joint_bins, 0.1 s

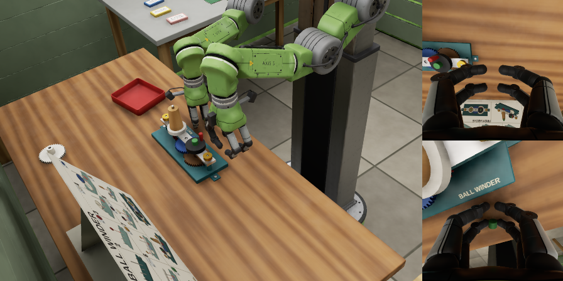R joints -21 -32 56 74 139 120 -89, 377 -83 865, 0 0 -100, -35 -94 0, 7, tips 18 -12 146, 18 11 145, -18 15 146, -18 -15 146. L joints 1 -23 71 66 64 -153 -26, 457 203 999, 0 0 -100, -1 100 0, 18, tips 18 17 131, 18 -17 130, -18 -17 130, -18 17 130. Torso joints 810. Base. Camera 907 908 1780, -37 -65 -67, -82 57 -10

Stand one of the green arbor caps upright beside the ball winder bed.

128 128 128 128 128 128 128 0 128 128 128 128 128 128 128 128 128 128 128 128 128 128 128 128 128 128 128 35 128 128 128 128 128 128 128 128 128 128 128 128 128 128 128 128
